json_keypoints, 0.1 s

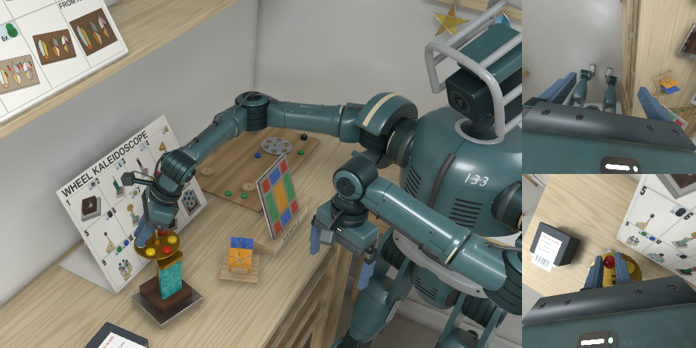R 582 -460 205, 38 -22 -90, -49 -87 0, 21. L 415 -31 339, 0 0 -100, 0 -100 0, 110. Base. Camera 1119 415 1145, -58 -55 -60, -72 69 6
{"right": {"points": [535.7, -434.3, 313.0, 591.6, -442.7, 205.3, 571.6, -478.0, 205.3]}, "left": {"points": [415.3, -31.1, 458.7, 415.3, -96.1, 338.7, 415.3, 33.9, 338.7]}, "base": [0.0, 0.0, 0.000]}

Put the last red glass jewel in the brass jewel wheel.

{"right": {"points": [534.8, -433.8, 306.0, 589.3, -444.7, 198.3, 572.2, -475.0, 198.3]}, "left": {"points": [415.1, -31.4, 458.9, 415.1, -96.4, 338.9, 415.1, 33.6, 338.9]}}
